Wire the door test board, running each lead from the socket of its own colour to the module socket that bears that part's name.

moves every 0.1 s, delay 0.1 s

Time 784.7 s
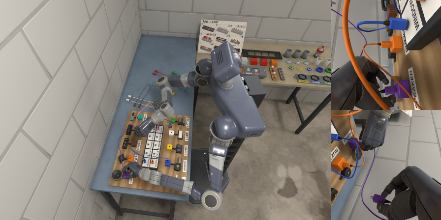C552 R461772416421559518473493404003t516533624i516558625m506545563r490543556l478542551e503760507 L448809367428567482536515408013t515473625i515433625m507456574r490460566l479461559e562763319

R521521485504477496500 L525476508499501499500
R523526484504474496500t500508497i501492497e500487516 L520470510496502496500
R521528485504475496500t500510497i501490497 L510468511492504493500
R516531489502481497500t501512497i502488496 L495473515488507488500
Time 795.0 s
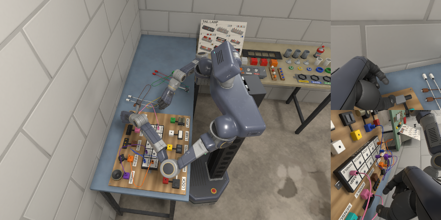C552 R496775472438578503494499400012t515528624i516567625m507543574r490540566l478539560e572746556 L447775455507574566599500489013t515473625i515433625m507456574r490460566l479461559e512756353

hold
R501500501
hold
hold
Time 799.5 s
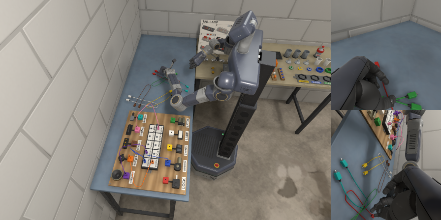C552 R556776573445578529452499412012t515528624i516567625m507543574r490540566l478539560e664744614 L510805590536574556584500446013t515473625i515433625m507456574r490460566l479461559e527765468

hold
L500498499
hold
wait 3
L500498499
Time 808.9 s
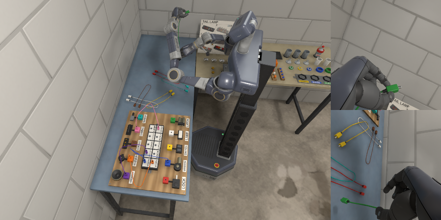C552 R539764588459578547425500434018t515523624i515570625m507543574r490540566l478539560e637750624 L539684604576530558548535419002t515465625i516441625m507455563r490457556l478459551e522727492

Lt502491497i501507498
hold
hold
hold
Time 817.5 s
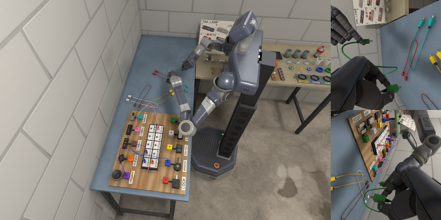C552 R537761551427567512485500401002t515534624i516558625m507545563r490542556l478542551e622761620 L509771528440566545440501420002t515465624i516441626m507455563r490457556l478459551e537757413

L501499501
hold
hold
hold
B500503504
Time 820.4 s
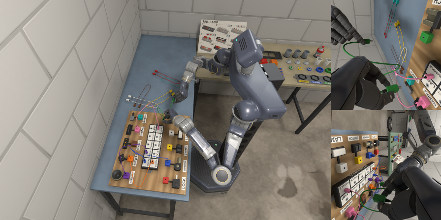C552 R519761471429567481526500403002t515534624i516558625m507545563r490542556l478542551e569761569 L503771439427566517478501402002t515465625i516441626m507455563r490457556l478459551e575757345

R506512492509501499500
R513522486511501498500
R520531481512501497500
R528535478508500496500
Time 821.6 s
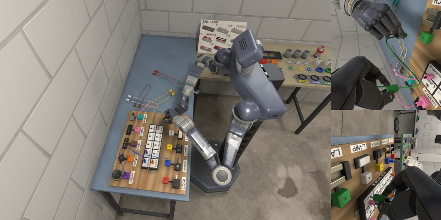C552 R522790468432571483526503404002t515534624i516558625m507545563r490542556l478542551e577761572 L503771439427566517478501402002t515465625i516441626m507455563r490457556l478459551e575757345

R498529504497500502500
R501523502
R501515502499500501500
R501507500
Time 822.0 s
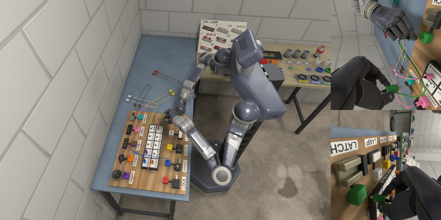C552 R519802471430568480526499403002t515534624i516558625m507545563r490542556l478542551e582759574 L503771439427566517478501402002t515465625i516441626m507455563r490457556l478459551e575757345

hold
hold
hold
hold
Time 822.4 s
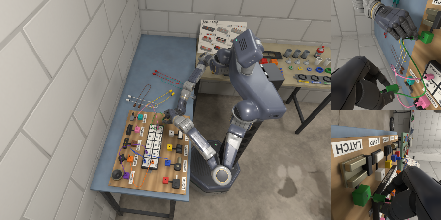C552 R519804471429568480526498403002t515534624i516558625m507545563r490542556l478542551e583760574 L503771439427566517478501402002t515465625i516441626m507455563r490457556l478459551e575757345

hold
hold
R501502499
R500503498
R500503499
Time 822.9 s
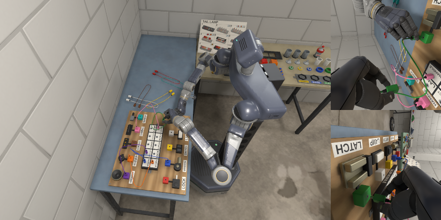C552 R519805470430568480526498403002t515534624i516558625m507545563r490542556l478542551e582760573 L503771439427566517478501402002t515465625i516441626m507455563r490457556l478459551e575757345

R501503500
R501504500
R501504500 Lt500492497
R501504500
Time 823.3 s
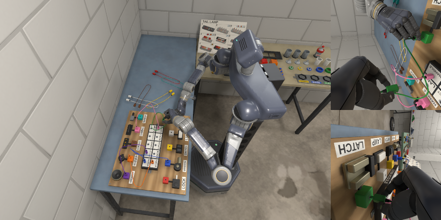C552 R519806470429568480526498403002t515534624i516558625m507545563r490542556l478542551e582761573 L503771439427566517478501402002t515465625i516441626m507455563r490457556l478459551e575757345

R501504500
R501504500500499499500
R501503501
hold
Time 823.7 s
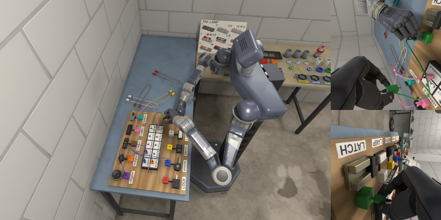C552 R519807470430568479527498404002t513535624i516558625m507545563r490542556l478542551e582760573 L503771439427566517478501402003t515466624i516441626m507455563r490457556l478459551e575757345

Rt505514496m500500499r500501500
Rt505517494i503483493
R500504504t507525490i505475489
R499507506t506526489i505474488
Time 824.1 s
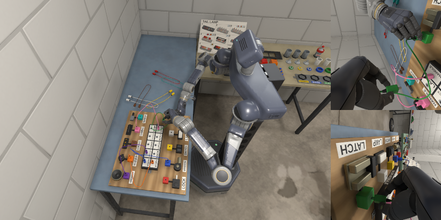C552 R519807470430568478527497404002t513535624i516558625m507545563r490543556l478542551e581759573 L503771439427566517478501402003t515466624i516441626m507455563r490457556l478459551e575757345

R499509508
R499510509501501500500t506525490
R498512508
R498513507
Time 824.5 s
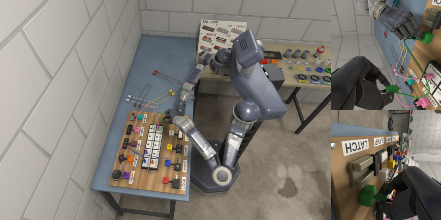C552 R519808472429567478527497404001t513536624i516559626m507545562r490543556l478542551e581757575 L503771439427566517478501402003t515466624i516441626m507455563r490457556l478459551e575757345

Rt505524490
R498507505
Rt501523490
hold
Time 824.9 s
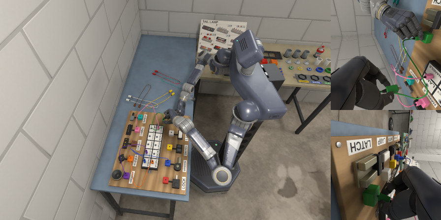C552 R519810472429567478527497404000t516537624i515560626m507545562r490543556l478542551e580756575 L503771439427566517478501402003t515466624i516441626m507455563r490457556l478459551e575757345

hold
hold
hold
hold
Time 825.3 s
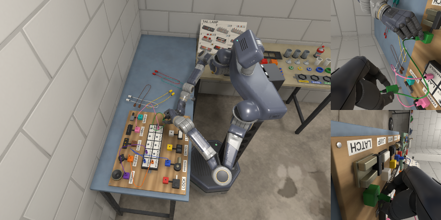C552 R519810472429567478527497404000t515538623i515561626m507545562r490543556l478542551e580756575 L503771439427566517478501402003t515466624i516441626m507455563r490457556l478459551e575757345

Rt500522491
hold
hold
R499507505t501523490i506469486
R499508505t501524489i506468485
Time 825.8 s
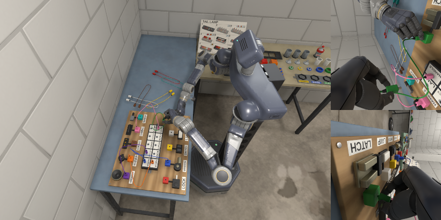C552 R519810472429567478527496404000t515538624i515561626m507545562r490543556l478542551e580756575 L503771439427566517478501402003t515466624i516441626m507455563r490457556l478459551e575757345

R499510506
R499512506502500499500t501524489
R499512507
R498512508t506524489i506468485
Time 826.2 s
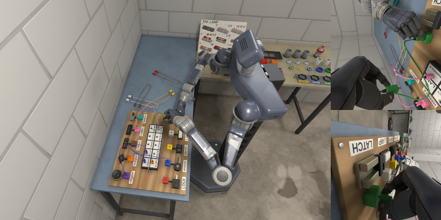C552 R519811472429567477527496404000t511539623i515562626m507545562r490543556l478542551e580756575 L503771439427566517478501402003t515466624i516441626m507455563r490457556l478459551e575757345

R498511508
hold
hold
R500506505
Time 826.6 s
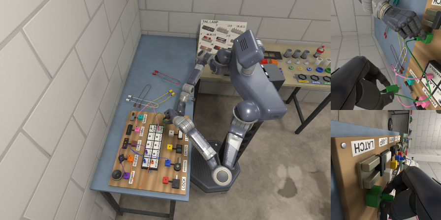C552 R519811472429567477527496404000t509541622i515563627m507545562r490543556l478542551e579755575 L503771439427566517478501402003t515466624i516441626m507455563r490457556l478459551e575757345

R501502502
R502500501
R502498500
hold
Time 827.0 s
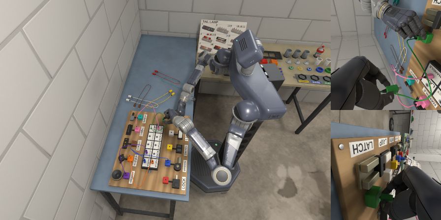C552 R519811472430568478527497404000t510541622i516562627m507545562r490543556l478542551e581757574 L503771439427566517478501402003t515466624i516441626m507455563r490457556l478459551e575757345

hold
Rt505518493i504475490
Rt502506498i501491498
Rt500499500i500501500 Lt502492498
Rt500498500i500502500
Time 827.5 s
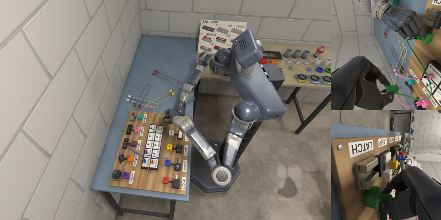C552 R519811472430568479527498404000t511540622i516562627m507545562r490543556l478542551e581758574 L503771439427566517478501402003t515466624i516441626m507455563r490457556l478459551e575757345

Rt500497500i499503499
Rt501497500i500502499
hold
Rt500499500i500501500
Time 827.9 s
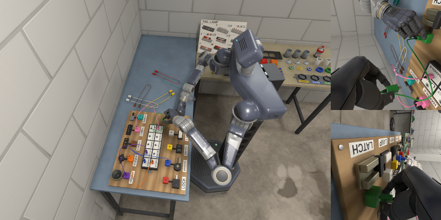C552 R519811472430568479527498404004t511537622i516566626m507545562r490543556l478542551e581758574 L503771439427566517478501402003t516466624i516441625m507455563r490457556l478459551e575757345

Rt501497501i499499500m500499504r500498503l501498502
Rt502496502i499498500m500499506r500497504l500499503
Rt503496501i500497499m499500507r500499505l501498506
Rt503497501m499500507r500499503l500499503
Rr500500502
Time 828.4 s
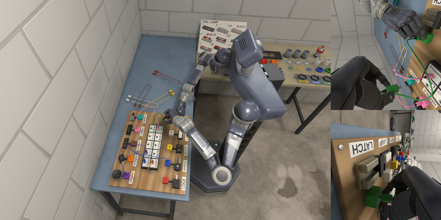C552 R519811472430568479527498404007t513532624i515566626m507544568r490540560l478541554e581758574 L503771439427566517478501402003t516466624i516441625m507455563r490457556l478459551e575757345

Ri500498500r500500502l500500502
R501499500r500500502l501499502
R501493499i500497500r500500502l501500502
R500486498r500500502e502503499
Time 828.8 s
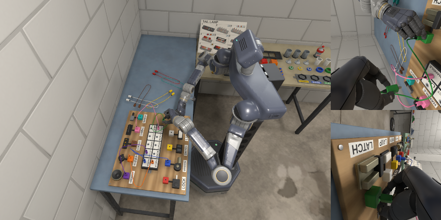C552 R520811472430568479527498404008t515531624i515565626m506544572r490541563l478540557e581758574 L503771439427566517478501402003t516466624i516441625m507455563r490457556l478459551e575757345

R499484497l500500501e501503499
R499485497e498501499
R501490498i499500500e498499500
Rm500500501r500500501
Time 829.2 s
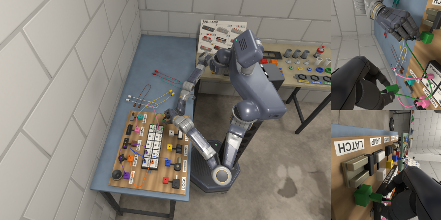C552 R519804471430568479527498404007t515531624i516562626m506544572r490541565l479539558e582759574 L503771439427566517478501402003t516466624i516441625m507455563r490457556l478459551e575757345

Rl500500501
Rm500500502
Rt501504500i501494500r500500501
R500500500
R499500500t500504500i501494499
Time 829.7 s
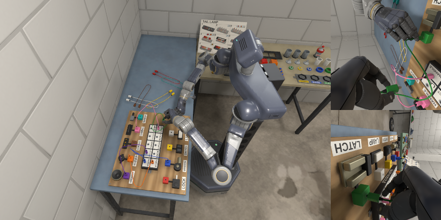C552 R519804471430568479527498404005t515532624i516560626m506544574r490541566l478539559e582759574 L503771439427566517478501402003t516466624i516441625m507455563r490457556l478459551e575757345

Rt500504500
Rt500501500i500496499
Rt501506498i501492498m500500498r500500498l501500499 Lt500492498
Rt501512495i502485495m500500497r500500497l501500497
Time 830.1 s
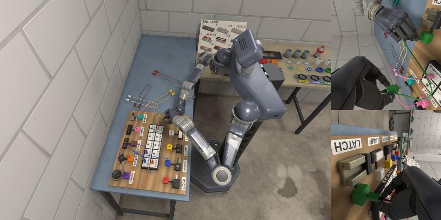C552 R518804471430568479527498404000t515536624i516555625m506544574r490540566l478539559e581759574 L503771439427566517478501402003t516466624i516441625m507455563r490457556l478459551e575757345

Rt502514495i503485494m500500497
Rt501514495m500500497r500500497
R501501501m500500497r500500497l501500498
R501504501t501514495i502486494m500500497l501501498
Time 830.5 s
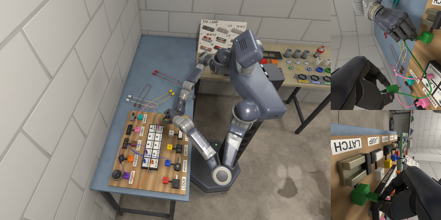C552 R518804471430568479527498404000t516537624i518552625m506544571r490540562l479539557e581759574 L503771439427566517478501402003t515466624i516441625m507455563r490457556l478459551e575757345

R501507502t501515494i502485493m500500497r500500497l501501498
R501509503t502516494i502484493m500500497l500500498
R500512504m500500497r500500497l500500498
R499516506m500500497l500500498
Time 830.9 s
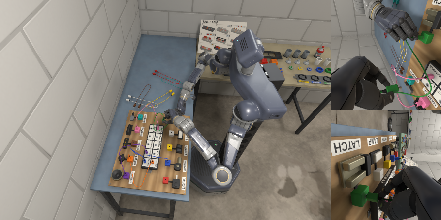C552 R519804470429567477527496404000t515539623i523551624m506544567r490540559l479540554e581758574 L503771439427566517478501402003t515466624i516441625m507455563r490457556l478459551e575757345

R498519509t502513495i496487494m500500497r500501498
R497520511m500501498l500501499
R497518510m500501498r499501499l500501499
Rt506512496i501487494r499501499
